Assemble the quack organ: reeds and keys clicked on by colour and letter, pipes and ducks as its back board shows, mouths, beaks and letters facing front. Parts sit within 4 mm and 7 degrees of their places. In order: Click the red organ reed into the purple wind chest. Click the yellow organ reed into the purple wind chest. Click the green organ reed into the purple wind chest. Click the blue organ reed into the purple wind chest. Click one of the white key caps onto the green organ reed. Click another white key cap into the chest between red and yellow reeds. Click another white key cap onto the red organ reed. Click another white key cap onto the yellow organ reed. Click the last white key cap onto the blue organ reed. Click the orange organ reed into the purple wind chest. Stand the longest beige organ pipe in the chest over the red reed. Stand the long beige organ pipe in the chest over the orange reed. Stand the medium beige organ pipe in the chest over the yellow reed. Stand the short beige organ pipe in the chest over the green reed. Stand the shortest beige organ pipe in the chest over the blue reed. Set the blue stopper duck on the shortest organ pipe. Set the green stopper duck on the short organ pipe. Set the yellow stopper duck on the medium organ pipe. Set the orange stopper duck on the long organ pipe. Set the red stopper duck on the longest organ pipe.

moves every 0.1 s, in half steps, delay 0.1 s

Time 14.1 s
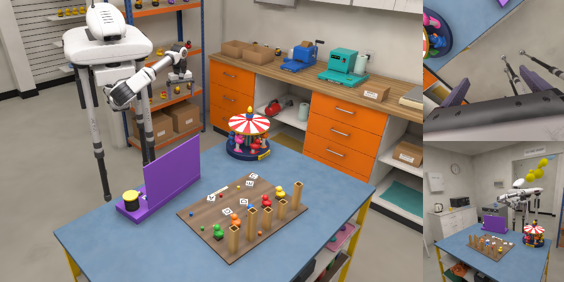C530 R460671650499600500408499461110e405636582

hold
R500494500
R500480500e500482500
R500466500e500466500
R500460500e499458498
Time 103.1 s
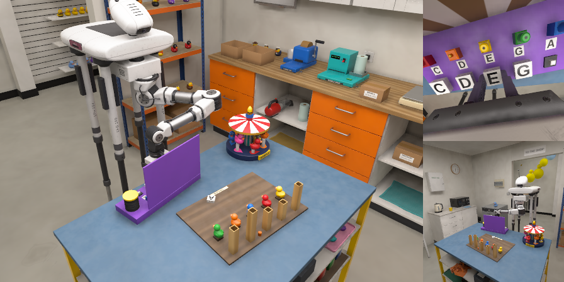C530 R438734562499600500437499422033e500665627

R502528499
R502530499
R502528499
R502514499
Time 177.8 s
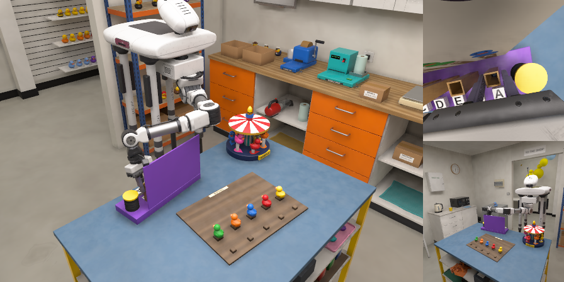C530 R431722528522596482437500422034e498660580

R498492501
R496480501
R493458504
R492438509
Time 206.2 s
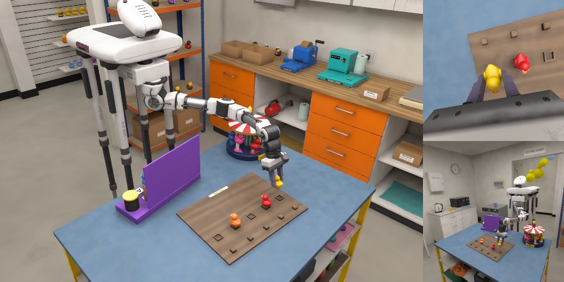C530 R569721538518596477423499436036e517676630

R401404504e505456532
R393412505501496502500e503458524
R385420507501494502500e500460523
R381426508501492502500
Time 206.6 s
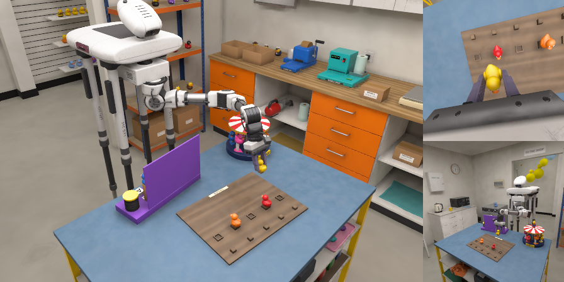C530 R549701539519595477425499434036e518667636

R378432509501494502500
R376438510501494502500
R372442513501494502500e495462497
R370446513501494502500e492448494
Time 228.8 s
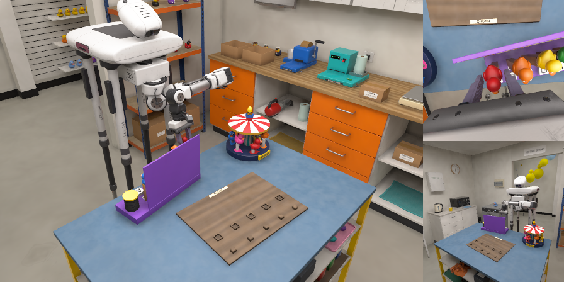C530 R469698577515598486437499423046e514645657

R499472502
R497446503
R500426508
R515420516
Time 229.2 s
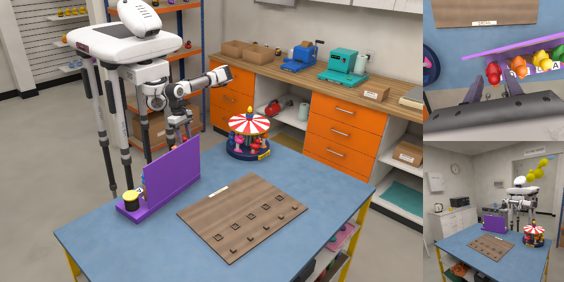C530 R469690577516598486436499423046e514643657

R535426533500500500540
R563432557500500500540e485510584
R580442579500500500540e466504618
R586452593500498500540e441488640
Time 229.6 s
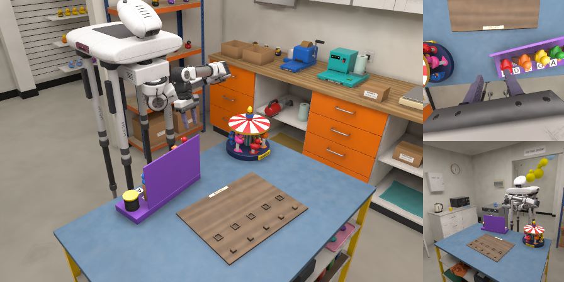C530 R479675586516598486436499423053e511642667

R581460599502498499540e433492634
R571466600502500499536e426496622
R558476589e435506596
R537486560e452502564
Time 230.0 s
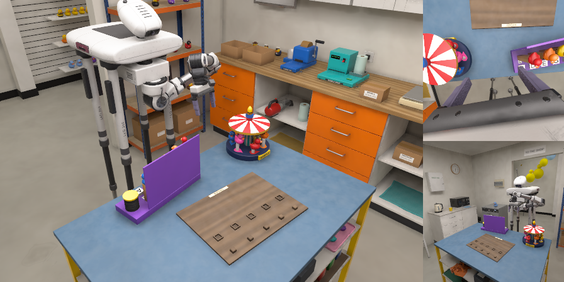C530 R494667606516598486437499423109e499641694

R517496530e474498531
R505500509
R501500502
hold
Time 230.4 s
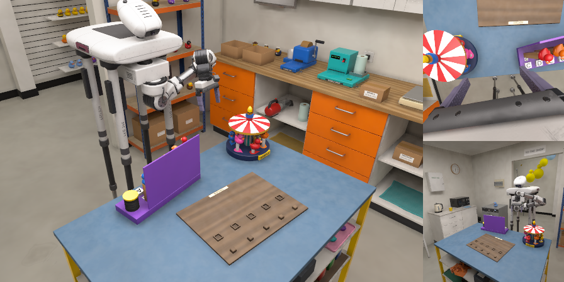C530 R498666612516598486437500423110e492641703

hold
hold
hold
hold
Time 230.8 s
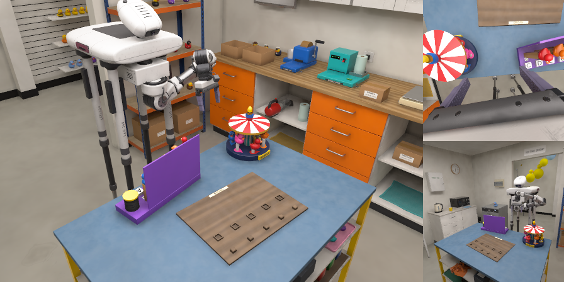C530 R498665612516598487437500423110e492641703

hold
hold
hold
hold
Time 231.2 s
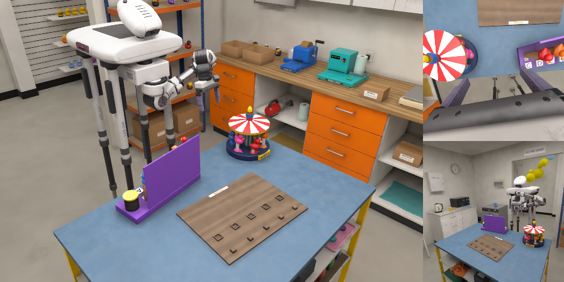C530 R498665612516598487437500423110e492641703

done
